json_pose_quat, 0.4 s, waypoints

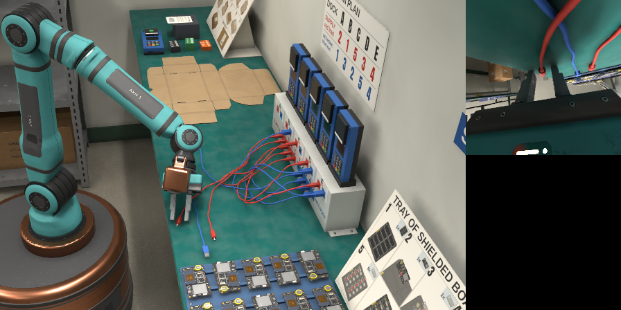R 452 -419 15, -20 -72 -67, 96 -27 0, 29. Base. Camera 305 -1656 1098, 19 80 -57, 98 -21 3
{"arm": {"position": [0.452, -0.419, 0.015], "rotation": [0.247, 0.728, 0.551, -0.325], "gripper": 0.029}, "base": [0.000, 0.000, 0.000]}

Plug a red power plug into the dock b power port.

{"arm": {"position": [0.452, -0.419, 0.016], "rotation": [0.246, 0.726, 0.555, -0.323], "gripper": 0.000}}
